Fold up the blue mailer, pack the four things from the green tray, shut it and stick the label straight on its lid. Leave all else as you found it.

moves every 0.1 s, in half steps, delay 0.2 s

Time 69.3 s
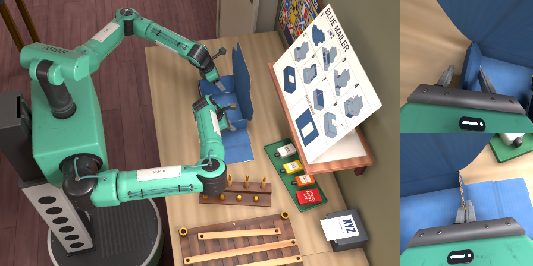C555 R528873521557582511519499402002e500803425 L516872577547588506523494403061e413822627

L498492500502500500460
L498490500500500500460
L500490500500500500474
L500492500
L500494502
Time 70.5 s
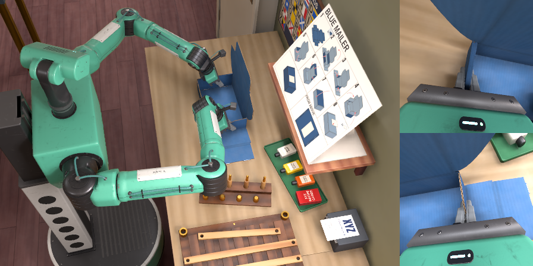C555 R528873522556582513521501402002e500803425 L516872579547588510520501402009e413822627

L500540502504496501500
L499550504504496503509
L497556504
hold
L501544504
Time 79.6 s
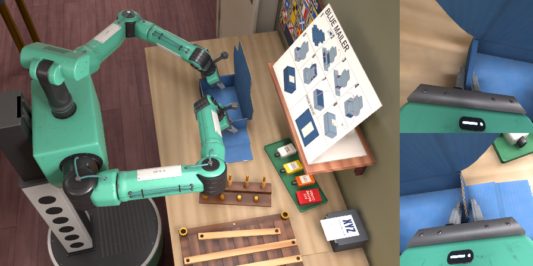C555 R529874522556582511520500402024e500804426 L517876578546588507516500401009e414824626

R465420489522496528500
R466408481525494534500
R487436450529492537500
R511478415529492539476
R524514394529494539500
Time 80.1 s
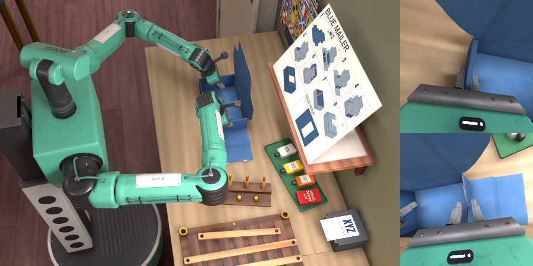C555 R522858520538589527522519404024e501799412 L517876578546588507516500401009e414824626

R523536396529494537500 L498508500
R519550414524494532500 L496508512
R514554435517496523500 L494508525
R506554471510498514500 L492508543
R502546498 L491508549
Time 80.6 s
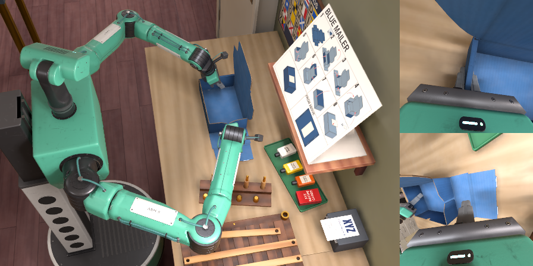C555 R527861496506586551516550415000e494813379 L517876579546588508516500401009e413824627

R499528508 L493508547
L494508538501502496500
L497510522497502493500
L499510508495502493500
L499514504489502492500
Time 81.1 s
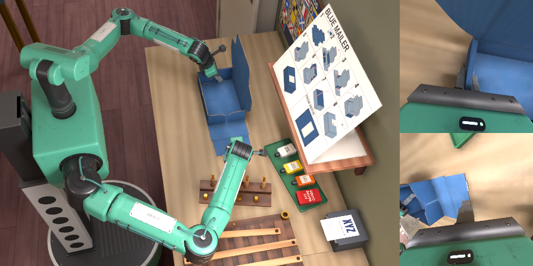C555 R528871493500583555513555417000e491820376 L515876589546589507517499401009e407823629

L500516502485502490500
L500520502483500489500e477508507
R500500500 L500522502485500490500e481506505
L500522502491500491500
hold
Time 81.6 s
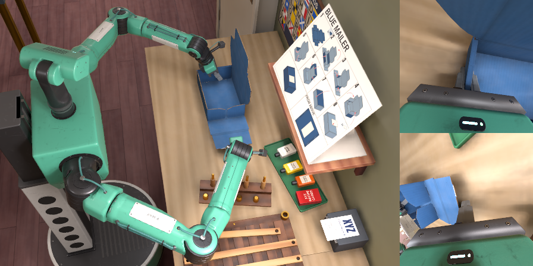C555 R528871492500583555513555417000e491820376 L515876590547588496516487402009e404823631

hold
hold
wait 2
R496496499
hold
hold
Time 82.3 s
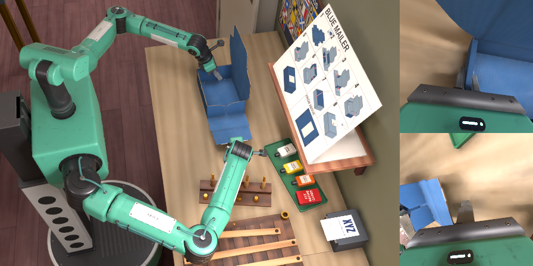C555 R528871492500583555513555417000e491820376 L515876591548588493516483403009e403823631

R494502529 L500514498
R490502555 L500508500
R492480553502500498500 L500506500509500495500
R494454538505502497500 L500506500519500497500
R495452536505504495500 L501506496523500497500
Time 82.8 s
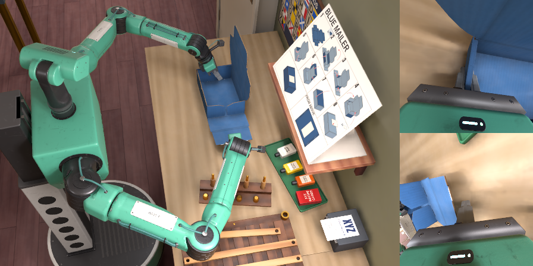C555 R527871498500583555513555417000e493820381 L515876591548588493516483403009e402823631

R498464542505506493500 L501508496521500497500
R498474554507508491500e513486536 L500508498515500496500
R499478563508510487500
R501478565504510484500 L500508498503502494500
R501476561502512484540
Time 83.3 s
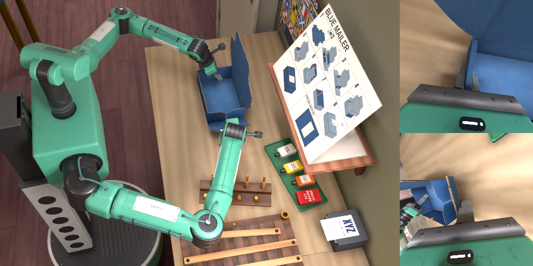C555 R526861510507580559513558420000e496816388 L515876591546589507517499401009e406822630

R501484536504508488540
R500494512503502496540
R500498498500500500536 L501506496
hold
hold
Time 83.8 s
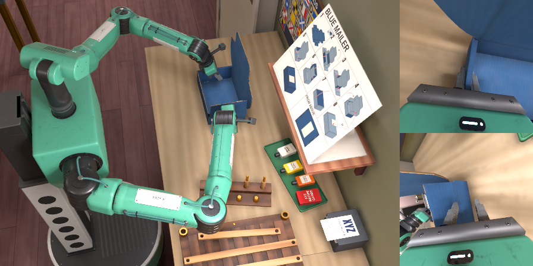C555 R527857522520577560513559420048e499813397 L515876591546589507517499401009e407822630

R499498504502502498500
R500500524503506492500
R499502548502508488500
R499504559496508487500
R500508557488508486500
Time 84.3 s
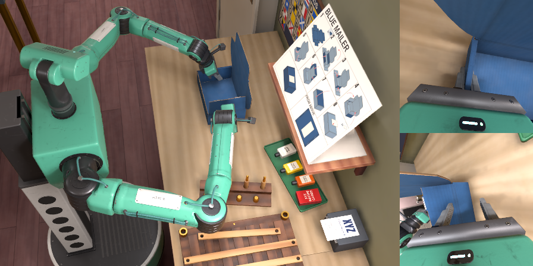C555 R527857525523576560513559420065e499813399 L515876591546589507517500401009e407822630

R497516550475504488500 L501506494505504495500
R494526538461502490500
R497536520451502489500 L501506494
R500542502447502488494
R504540486455502487500
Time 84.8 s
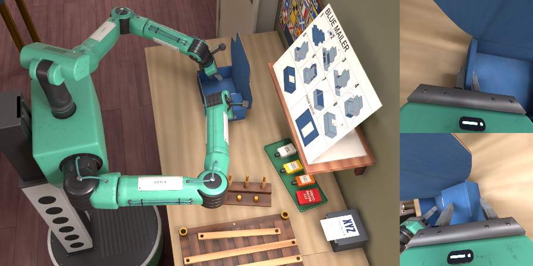C555 R526861538534583545515542411065e501809420 L515876591545589508517500401009e407822630

R507536477466502487500
R510530475474502486500
R509524479482500487500
R504512486489500492500
R501500494496500499460
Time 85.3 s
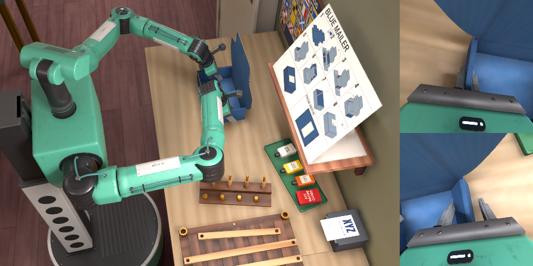C555 R528871536545588512516505401060e498804437 L515876591545589508517500401009e407822630

R500492498500500500460
R501490496500500500460
R501492492498502500465
hold
hold
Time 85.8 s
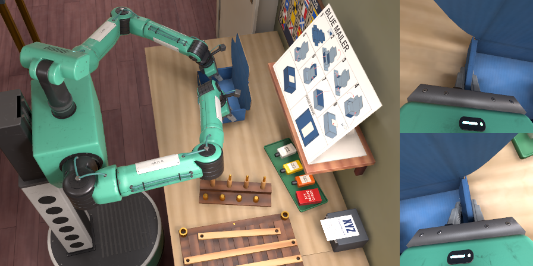C555 R528871535548587509517501401021e498803439 L515876590546589507516499401009e407822629

R500496500
hold
R500496500502502500500
hold
R498498500
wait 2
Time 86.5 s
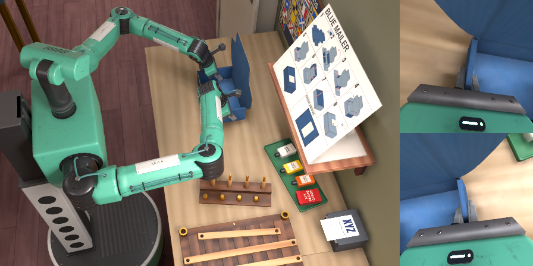C555 R529871534548587508517499402008e498802439 L515876590546589507516500401009e407822630

hold
R498512500502502500508
R498526500502500500500
R498534498
R498546498500500500508
R498558498500502500508
R500556498500502500500
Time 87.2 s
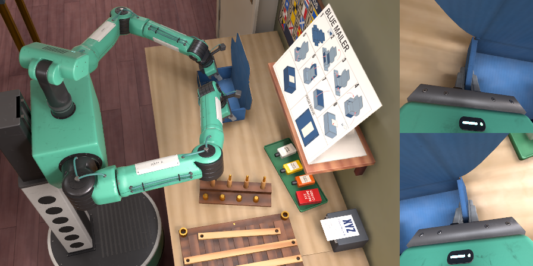C555 R528872534548587509518500402010e498803439 L515876591545589508516500401009e407822629

R502556498
R504554499
hold
R504552499
hold
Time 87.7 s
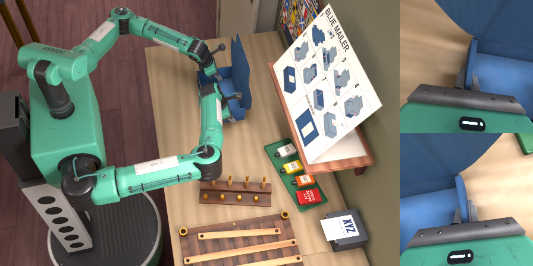C555 R528875534545589508518500402010e498806439 L515876591545589508517500401009e408822629

hold
R504538499
R504524499 L502504498
R504510501 L502502498
R504500499 L503502496
R498498486501506490500 L502502484501504492500
R489498468501510492500 L505502468501508494500
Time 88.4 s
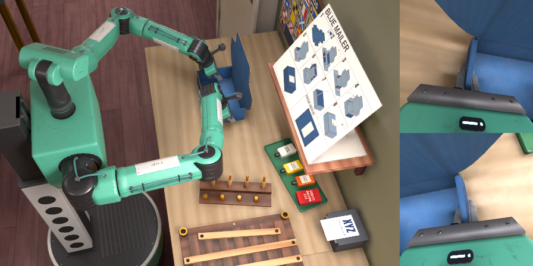C555 R528875534544589508518500402010e498805439 L515876591545589508516500401009e407822629

R479500448501514494500 L504504448501514496500
R475502436501516494500 L506506434501516496500
R474502431501516496500 L505506428500516498500e526508488
R471502433501516496500 L504506430500518498500e528506486
R471502435501518496500 L506506430500518498500e528506486
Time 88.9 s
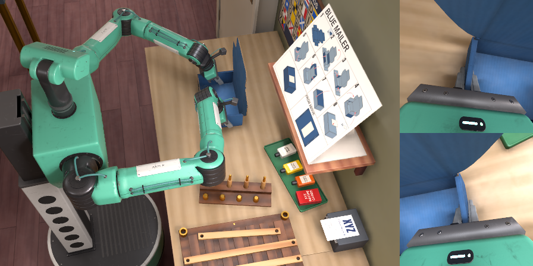C555 R524874525547588504509500400009e499803432 L516875582548588504508500400009e410823628

R473502437501516496500 L506506432500518498500
R478502446499514496500 L504506442500514498500
R482502459499510496500 L502506456498510498500
R489502476501506496500 L500506474498506498500
R497502490
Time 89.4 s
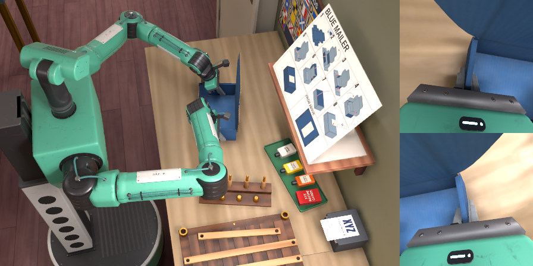C555 R517875509547588497494500400009e501802420 L518875566548588497493500400009e417824625

L499506494
hold
L498498498500500500500
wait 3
R501502496499500496521 L498498498500500500521
hold
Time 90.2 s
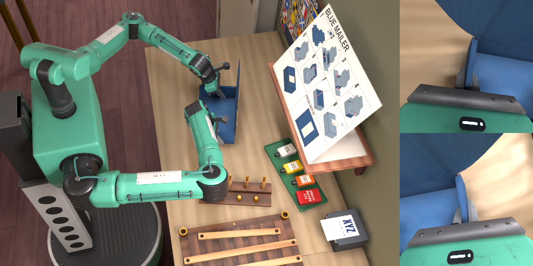C555 R515875506547588496491500400009e501802418 L518876563547588495490500400009e418824624

R501502496501500496500
hold
hold
L500500498
hold
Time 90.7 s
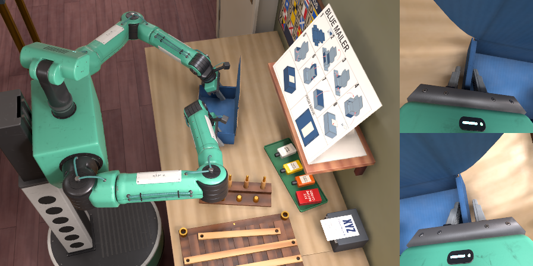C555 R515874506548588496491500400030e501802418 L518875563547588495490500400030e418824624

hold
R486472498500496498500 L490476497502516498500
R470438500501492496500 L478450497504536499500
R456402500501490494500 L467420501506550503500
R451386493501488496529 L461402504507560505500
R478400454501486496500 L466392513507566505500
R513426411499486496500 L476394523507566507505
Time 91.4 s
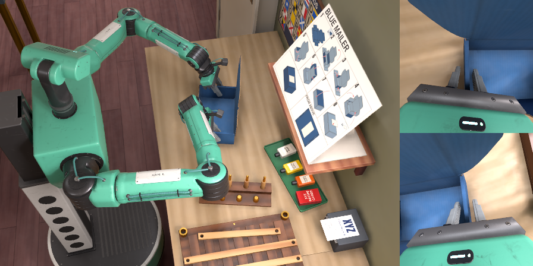C555 R510862506550587499496501400030e500794417 L514866564544589487468502405030e414820627

R537446384501486496500 L491398537507564507500e508458499
R547458375501486496500 L501402547507566507500e521458493
R552464378501486496500 L513404546507566505500
R559466385501486496500 L531410539509566505500
R584476409499486496500 L563434513509566505500
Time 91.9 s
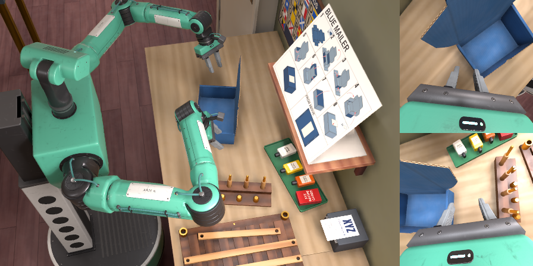C555 R513842483553585506510501401059e494784388 L509838573526592471418505442035e413808629

R608492439499486496500e474516444 L589462487509564505500
R623510486501486496500e502514498 L586484478507554505500
R625522527501486496500 L568492480506540503500
R617528554501486494500 L536498489504522501500
R610532565501486494500
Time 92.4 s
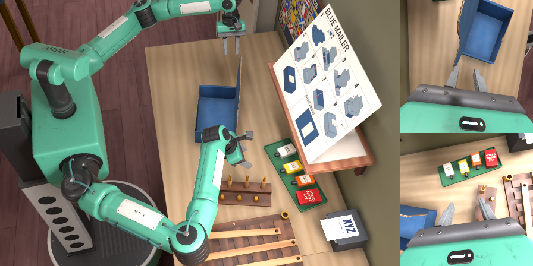C555 R539838464554583514524501403059e485788366 L527822575502595469400502498035e438798612

R594548574501486494500 L496498501502500498500
R575562582501486494500
R546566575501488496500
R520558559501490496500
R503534535
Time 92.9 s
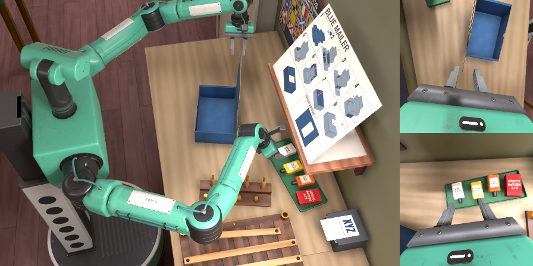C555 R568850481555581522537500407059e495796385 L531822574499595470400501508035e444796606

L496498497
hold
hold
R498500502
hold
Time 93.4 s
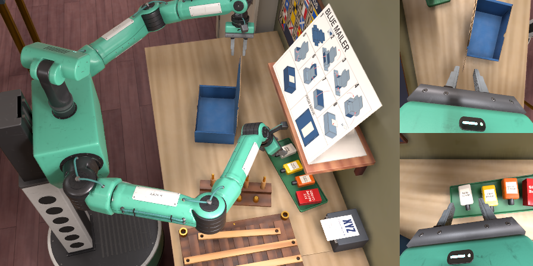C555 R571858489555580524541500409059e498801393 L532822574499596470400502508035e444797607

hold
L496498499
hold
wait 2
R515520508497498510500
R532542515493498517500
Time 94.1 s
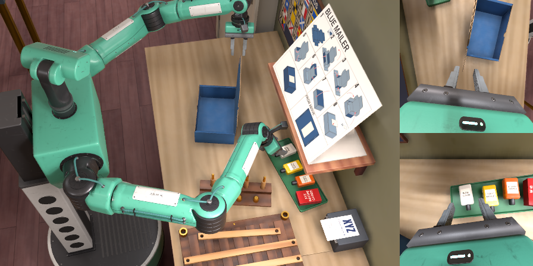C555 R571859489555580524541500409059e498801393 L532822574499596470400501508035e443797607

R536550517491500519500
R530544515492500515500
R523538511494500513500 L496498497
R517534507494500513500
R510520503
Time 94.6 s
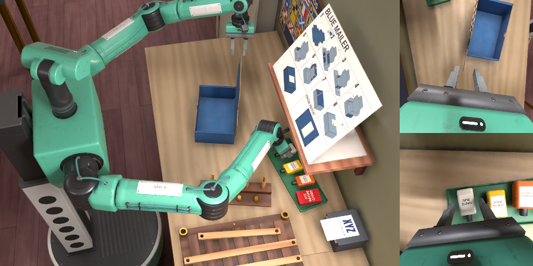C555 R579870493543588519541500409059e500806406 L532822574499596470400501508035e443797607

hold
hold
R496496497500500500487
hold
hold
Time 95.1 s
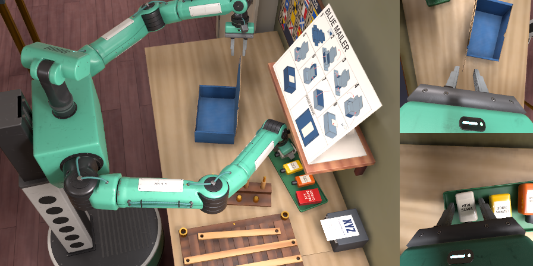C555 R581874494539591518542500409058e501809412 L531822574499596470400501508035e443797607

hold
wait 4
R497498495
hold
hold
hold
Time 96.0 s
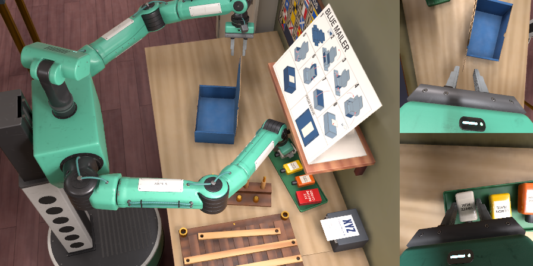C555 R581874494538591517542500409046e501809412 L532822574499596470400501508035e443797607

R498498498500500500497
hold
R496498499500500500497
hold
hold
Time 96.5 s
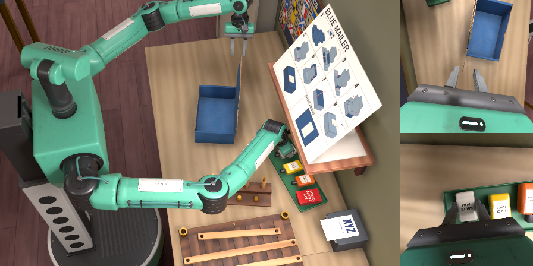C555 R581874494538591517542500409043e501809412 L532822574499596470400501508035e443797607

R498498498
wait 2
R483474491505500491500
R468450485509500483500
R459432476509500479500
R452426469509502481500
R445416447505506491500e481450422
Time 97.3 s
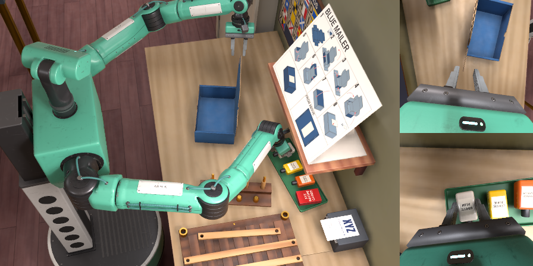C555 R578869492544588520541500409043e500806405 L532823574499595470400501508035e443797607

R437410430502508500500
R431406421499510504500
R424412424499510504500
R406426438499510504500
R388442453499510504500
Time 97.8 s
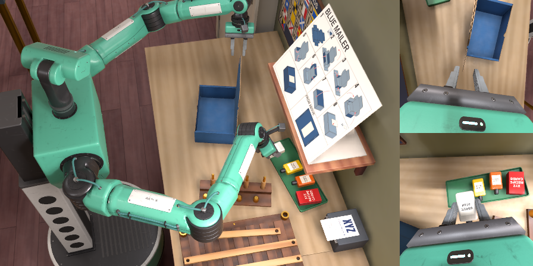C555 R562847477552583520536500407043e494792381 L532822574499595470400501508035e443797607

R374464475499510504500
R367486495497512506500e486474484
R363500508497512506500
R360506516499510506500
R362510516499510506500
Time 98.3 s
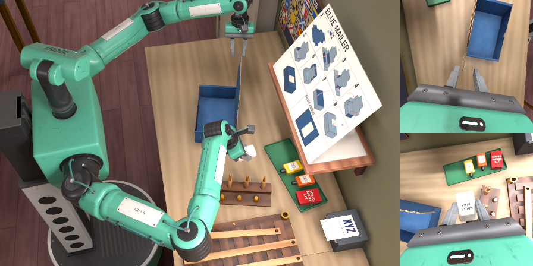C555 R532834467551585515527501404043e485784367 L531822574499596470400501508035e443797607

R362510518499510504500e518478545
R366512531499510504500e525470574
R379514551499510506500
R419518585499510506500
R465520614497510506500
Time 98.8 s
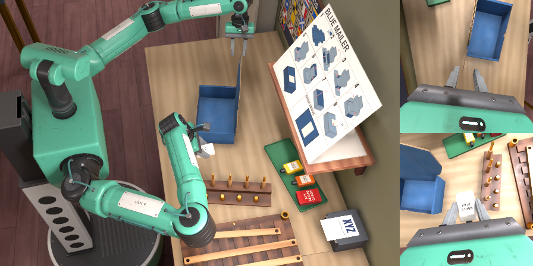C555 R495837472550586510517502401043e489778377 L532822574499596471400501508035e444797606

R510520627497510506500
R540516627499510504500
R553516623501510504500
R555516621502510502500
R557516622500510502500
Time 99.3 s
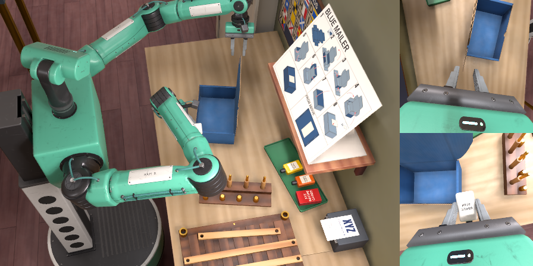C555 R489843502546589503507500400043e497778414 L532823575499595470400501508035e444797606

R559514622500510502500
R559514622502510502500
R556514617502508502500
R546512598500508502500
R536508574500506500500
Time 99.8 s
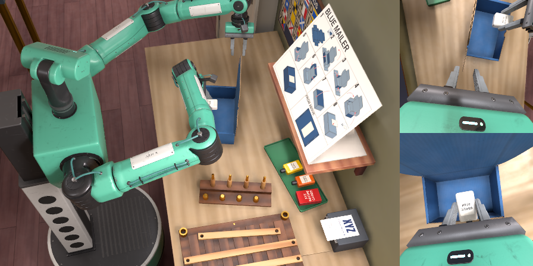C555 R504847536544590498497500400043e494785445 L531822575499595470400501508035e443797607

R520502539502502500500
hold
hold
hold
hold
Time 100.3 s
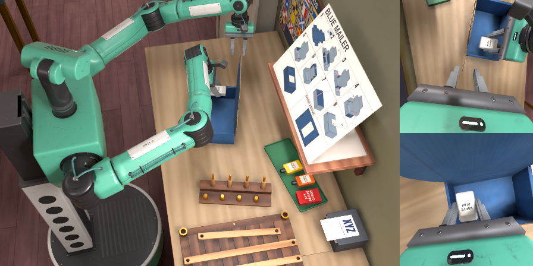C555 R512850553542591496492499400043e488790461 L531822575499595470400501508035e444797606

hold
R500498500
hold
hold
hold
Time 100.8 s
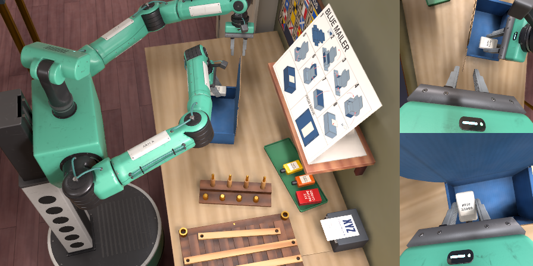C555 R512850553542591497492500400043e488790461 L531822575499595470400501508035e444797606

R500520500
R500546502
R500566500
R500572498
R499570496
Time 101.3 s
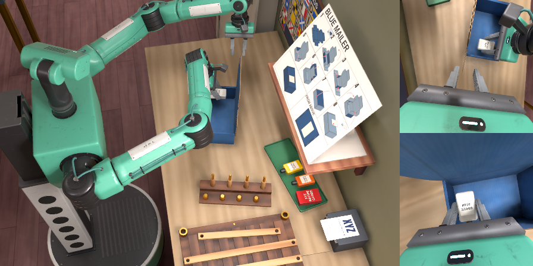C555 R513857553542591497492500400043e488793462 L531822574499596470400501508035e444797606

R496558497
R496540497
R496526497500500500511
R498512498
hold
